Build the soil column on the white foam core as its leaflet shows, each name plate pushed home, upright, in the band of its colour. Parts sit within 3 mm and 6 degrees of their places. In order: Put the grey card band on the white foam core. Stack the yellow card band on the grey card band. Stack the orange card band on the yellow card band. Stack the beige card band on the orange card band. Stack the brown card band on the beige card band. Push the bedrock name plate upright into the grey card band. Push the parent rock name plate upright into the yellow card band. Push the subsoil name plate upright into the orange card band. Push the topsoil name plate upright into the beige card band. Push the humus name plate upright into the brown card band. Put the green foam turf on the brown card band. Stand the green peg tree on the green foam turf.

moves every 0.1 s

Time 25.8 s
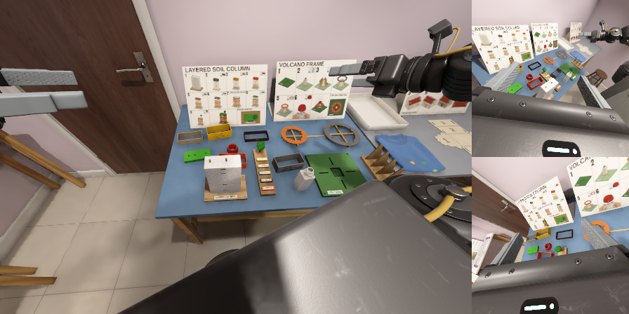C552 R572552358452541577586540532110e649532261 L440531306573530562567489427110e350553243 E475552

hold
B501500495
B503500484
B506500468
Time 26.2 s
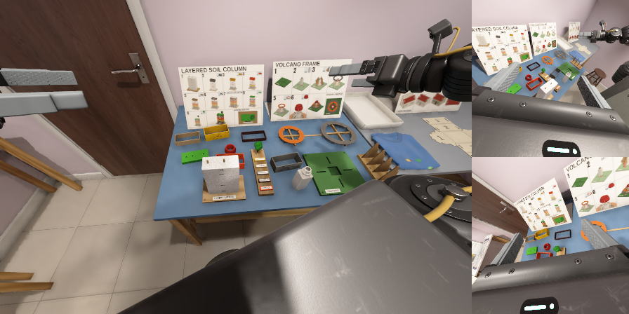C552 R572551358452541577586540532110e649532262 L440531306573530562567489427110e350553241 E475552

R501501500 B509500454
R502501500 L502500502 B512499442
B514499434
L501500501 B514499431
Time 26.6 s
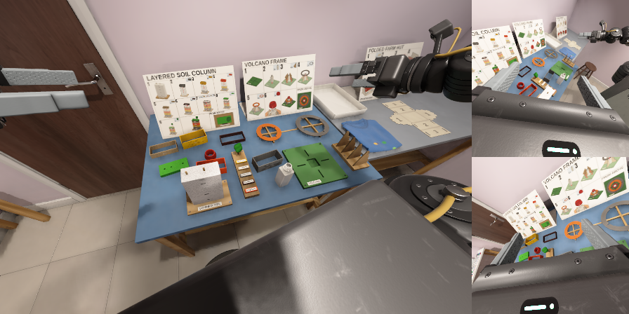C552 R573552358452542577586540532110e648532263 L440531306573530562567489427110e350553238 E475552

R501500500 B514499432
B513499436
B511499443
B509500454
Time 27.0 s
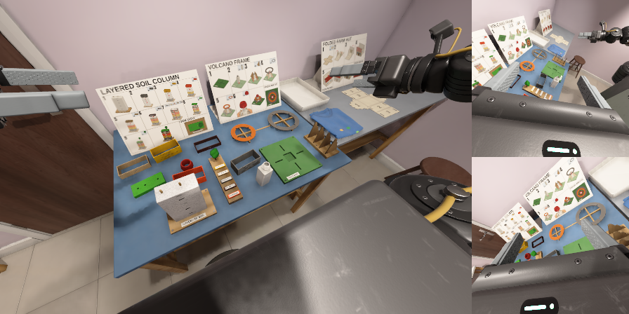C552 R573552358452542577586540532110e649532262 L440531306573530562567489426110e350553240 E475552

R499499500 B507500470
B503500485
R497499500 L498500498
hold
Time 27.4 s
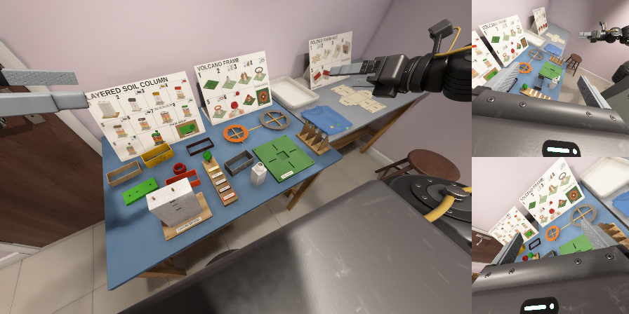C552 R572551358452541577586540532110e649532260 L440531306573530562567489427110e350553243 E475552

hold
hold
hold
hold
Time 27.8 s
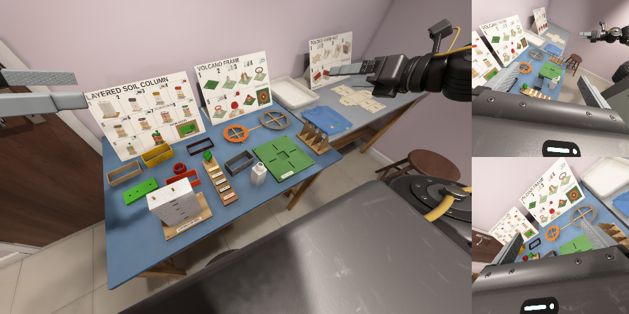C552 R572552358452542577586540532110e649532260 L440531306573530562567489427110e350553243 E475552

hold
R495504500501495499464
R490510501502490498500
R486515502503486496500
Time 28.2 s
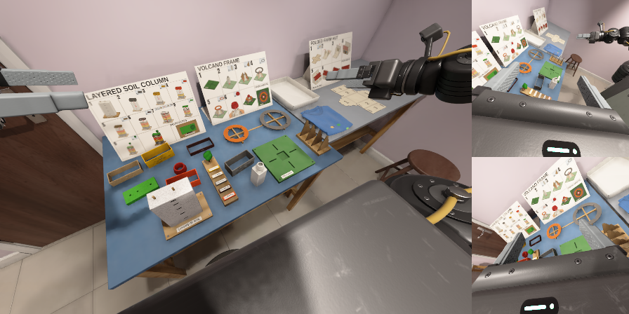C552 R570554358446541573583538540096e650534262 L440531306573530562567489427110e350553243 E475552

R484518501503484496500
R482519500503482495500
R481519500504481495500
R482519501504481495500
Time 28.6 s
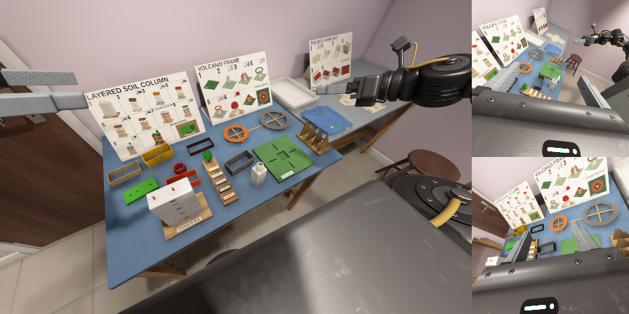C552 R562562359432542560572530562074e650538268 L440531306573530562567489427110e350553243 E475552

R482520501503482496500
R482520500503482496500
R482520499503481495500
R483520499504481495500
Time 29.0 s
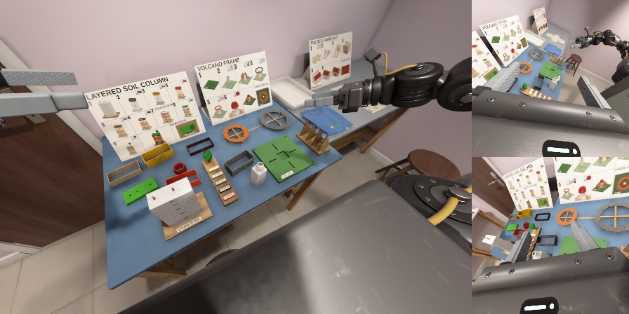C552 R555570359421545542555522581074e649541277 L440531306573530562567489427110e350553243 E475552

R483520500504482495500
R483520500503482495500
R484520500503482495500
R484520500503482496500
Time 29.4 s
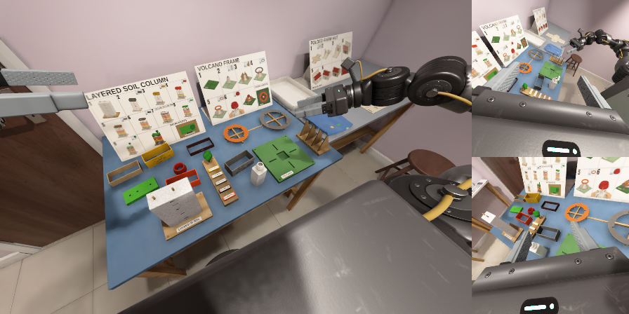C552 R548579359415548523533514593074e646543290 L440531306573530562567489427110e350553243 E475552

R484520499503481495500
R484519500504481495500
R484520500504482495500
R484522500503482495500
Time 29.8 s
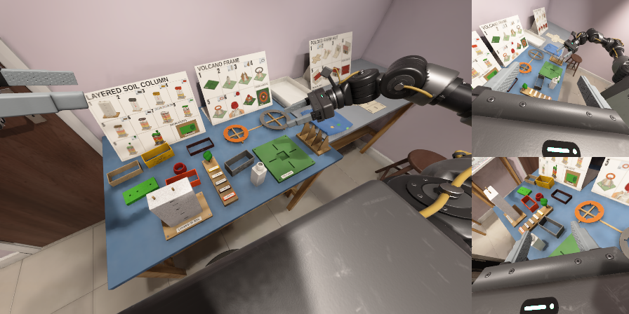C552 R541587358416553502508508599074e641549303 L440531306573530562567489427110e350553243 E475552

R483522500503482495500
R482524501503482495500
R481525501504482495500
R479528501504481495500
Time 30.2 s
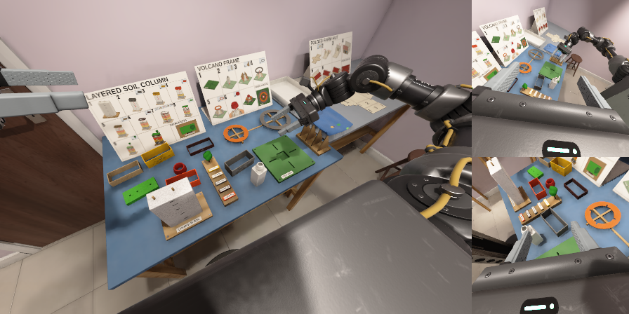C552 R534597359421559484482503598074e632555318 L440531306573530562567489427110e350553243 E475552

R478529501504481495500
R477532502503482495500e463510537
R475533503504482495500
R474536503504482494500
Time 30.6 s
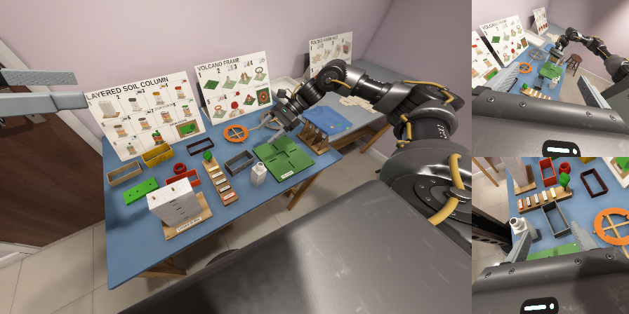C552 R525609360430564469460501592074e616560334 L440531306573530562567489427110e350553243 E475552

R473537503504482494500
R476533504503485496500e456502528
R480527504503488497500e463499521
R489516502502493498500e478498511
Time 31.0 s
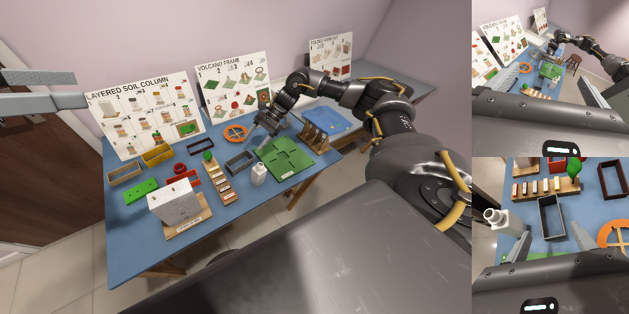C552 R515623361443570457439500579074e599562345 L440531306573530562567489427110e350553243 E475552

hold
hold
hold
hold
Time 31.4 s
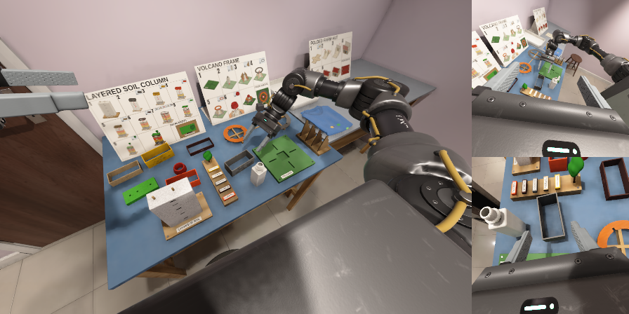C552 R514624361444571457439500579074e596562347 L440531306573530562567489427110e350553243 E475552

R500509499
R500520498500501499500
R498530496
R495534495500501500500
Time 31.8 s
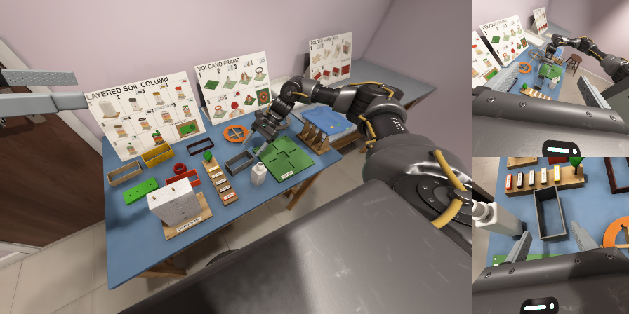C552 R514633360444571457439500579074e596565346 L440531306573530562567489427110e350553243 E475552

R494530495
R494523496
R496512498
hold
